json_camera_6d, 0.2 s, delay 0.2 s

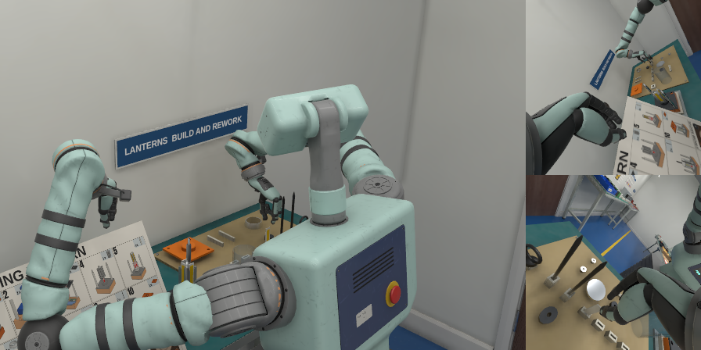R 17 114 1952, -5 92 39, 72 30 -62, 6, tips 13 26 104, 13 53 106, 5 37 62. L -294 83 1403, -4 84 54, -6 54 -84, 9, tips 13 -29 105, 18 -50 105, 4 -50 106. Base. Camera 957, 5 -92 -39
{"right": {"position": [0.017, 0.114, 1.952], "rotation": [0.687, -0.249, 0.682, 0.725, 0.300, -0.620], "gripper": 0.006, "thumb": [0.013, 0.026, 0.104], "index": [0.013, 0.053, 0.106], "middle": [0.005, 0.037, 0.062]}, "left": {"position": [-0.294, 0.083, 1.403], "rotation": [0.997, 0.068, -0.030, -0.061, 0.536, -0.842], "gripper": 0.009, "thumb": [0.013, -0.029, 0.105], "index": [0.018, -0.050, 0.105], "middle": [0.004, -0.050, 0.106]}, "base": [0.000, 0.000, 0.000]}

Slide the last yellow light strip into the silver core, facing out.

{"right": {"position": [0.015, 0.119, 1.952], "rotation": [0.681, -0.252, 0.688, 0.731, 0.297, -0.614], "gripper": 0.007, "thumb": [0.013, 0.025, 0.104], "index": [0.013, 0.053, 0.105], "middle": [0.005, 0.037, 0.062]}, "left": {"position": [-0.295, 0.084, 1.403], "rotation": [0.997, 0.068, -0.030, -0.061, 0.535, -0.842], "gripper": 0.008, "thumb": [0.013, -0.029, 0.105], "index": [0.018, -0.050, 0.105], "middle": [0.004, -0.050, 0.106]}, "base": [0.000, 0.000, 0.000]}
